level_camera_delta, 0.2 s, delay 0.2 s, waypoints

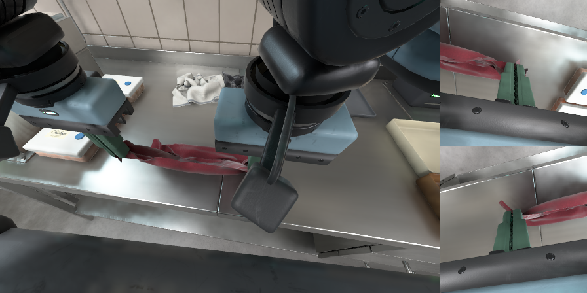R 54 208 115, 1 100 6, -99 0 15, 1. L -170 214 158, 1 100 6, -99 0 16, 2. Base. Head 6 53. Camera 393, 0 79 61, 100 0 0

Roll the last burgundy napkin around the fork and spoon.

R500490530501500500499 L500490520501500499498 B501500500 E499500
